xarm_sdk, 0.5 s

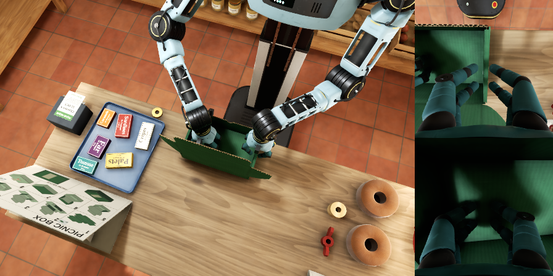R 456 -157 880, 0 10 -100, -1 100 10, 23, tips 19 -20 131, 19 20 131, -19 20 131, -19 -20 131. L 446 28 962, 1 1 -100, -1 100 1, 17, tips 18 17 131, 19 -17 131, -19 -17 131, -19 17 131. Base. Camera 797 9 1960, -31 -15 -94, -35 94 -3
right.set_servo_cartesian([455.8, -156.8, 879.7, 174.4, 0.0, -179.3])
right.set_gripper_position(178)
right.move_thumb(18.6, -19.7, 131.2)
right.move_index(18.6, 19.9, 131.2)
right.move_middle(-18.6, 19.9, 131.0)
right.move_ring(-18.6, -20.0, 131.1)
left.set_servo_cartesian([445.9, 28.4, 962.3, 179.7, 0.6, -179.3])
left.set_gripper_position(133)
left.move_thumb(18.2, 16.7, 131.0)
left.move_index(18.6, -16.9, 131.1)
left.move_middle(-18.6, -16.9, 131.1)
left.move_ring(-18.6, 16.9, 130.8)
base.move(0.0, 0.0, 0.0)

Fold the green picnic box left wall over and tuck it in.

right.set_servo_cartesian([454.3, -157.6, 869.2, 173.7, -0.1, -179.5])
right.set_gripper_position(232)
right.move_thumb(17.9, -26.9, 133.3)
right.move_index(18.6, 19.7, 131.5)
right.move_middle(-18.6, 20.1, 131.7)
right.move_ring(-18.6, -25.0, 133.1)
left.set_servo_cartesian([447.1, 27.8, 961.6, 179.7, 0.5, -179.3])
left.set_gripper_position(0)
left.move_thumb(18.1, 7.1, 131.0)
left.move_index(18.6, -7.7, 131.1)
left.move_middle(-18.6, -7.6, 131.1)
left.move_ring(-18.6, 9.6, 130.9)
base.move(-0.1, 0.0, 0.0)
